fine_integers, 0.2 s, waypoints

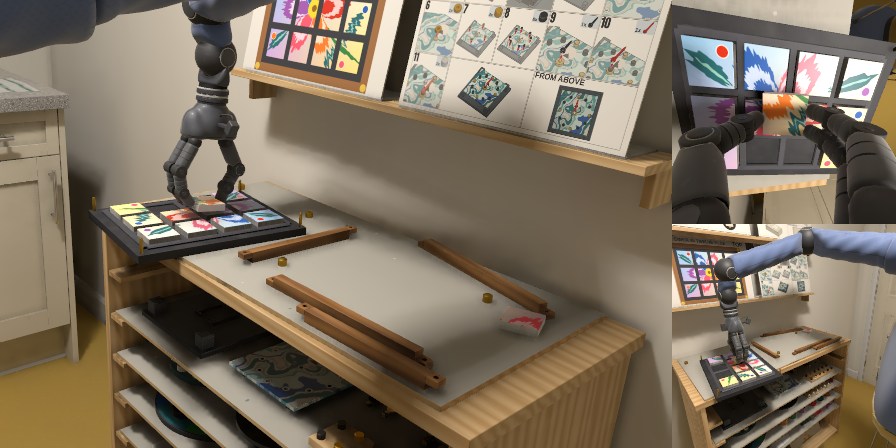R 735 13 76, -11 0 -99, -94 32 11, 53, tips 0 -38 176, 15 37 178, -15 38 178. Base. Camera -245 -902 493, 80 50 -33, 55 -83 7
73471,1349,7579,17736,-24816,-1028,5294,0,-3790,17635,1517,3750,17789,-1517,3758,17780,0,0,0

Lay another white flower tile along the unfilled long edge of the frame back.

72876,7337,7635,17506,-24929,-1210,3800,0,-2611,17349,1517,2764,17599,-1517,2773,17590,-1,-7,1
